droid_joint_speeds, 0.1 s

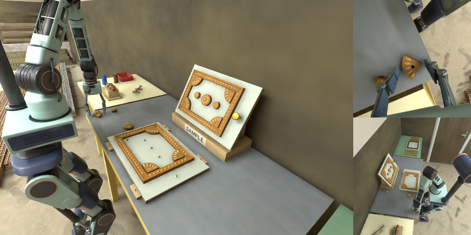R joints -38 30 13 135 -22 17 -8, 244 258 13, 0 1 -100, -98 20 0, 72. Torso joints 387. Base. Camera 69 -837 558, 50 71 -49, 83 -56 4

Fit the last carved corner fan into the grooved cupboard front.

[0.00, 0.00, 0.00, 0.00, 0.00, 0.00, 0.00, 0.48, 0.000, 0.000, 0.000, 0.00]
